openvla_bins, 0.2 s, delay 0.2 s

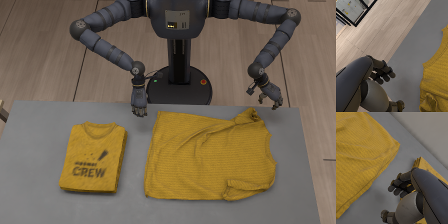R -117 -14 1439, 4 48 88, 1 88 -48, 39, tips 15 20 124, 21 74 125, 4 74 126, -12 75 121, -28 77 109. L 495 -37 1422, 8 50 86, -86 -40 31, 49, tips 15 -15 125, 21 -79 126, 4 -79 125, -13 -80 121, -28 -81 109. Base. Camera 2179, -4 -48 -88

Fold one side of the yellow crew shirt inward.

146 128 143 128 128 127 107 128 128 128 128 128 128 128 128 128 128 128 128 128 128 128 120 134 135 129 119 117 131 128 128 128 128 128 128 128 128 128 128 128 128 128 128 128 128 128 128
